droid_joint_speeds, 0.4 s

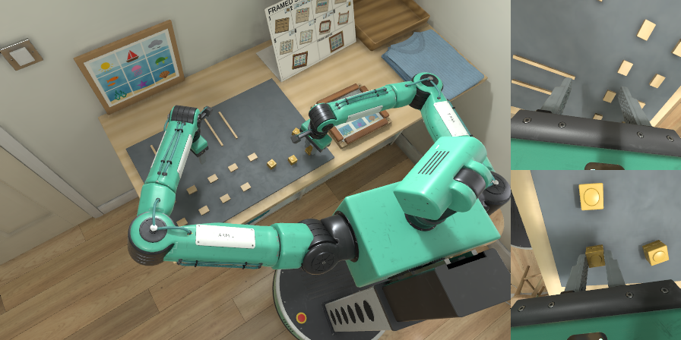R joints 83 11 -90 105 82 -91 -18, 462 65 37, 1 0 -100, 93 37 1, 25. L joints -35 111 30 106 105 -79 -38, 511 483 129, 0 -1 -100, -89 -45 1, 70. Torso joints 555. Base. Camera -68 481 1188, 39 -15 -91, -29 -96 3

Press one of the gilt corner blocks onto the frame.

[0.11, 0.11, 0.13, 0.12, 0.16, -0.12, 0.07, 0.86, 0.00, 0.00, 0.00, 0.00, 0.00, 0.00, 0.00, 0.37, -0.001, 0.000, 0.000, 0.000]
